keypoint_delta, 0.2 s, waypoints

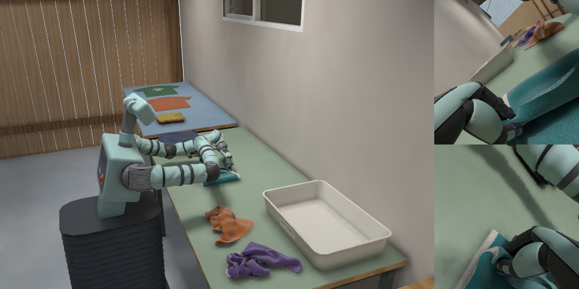R -93 903 1755, 13 96 -27, -10 28 95, 3, tips 14 39 103, 18 54 104, 3 55 104. L 40 903 1812, 10 95 -30, -58 30 76, 1, tips 15 -24 104, 18 -38 104, 3 -37 103. Base. Camera 939, -1 38 92, 100 3 0

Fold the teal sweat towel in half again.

R498500504506483441494517559t499462501i500522501m500522500 L498500503464518550536482454t497523501i500460502m501460502 B500499500
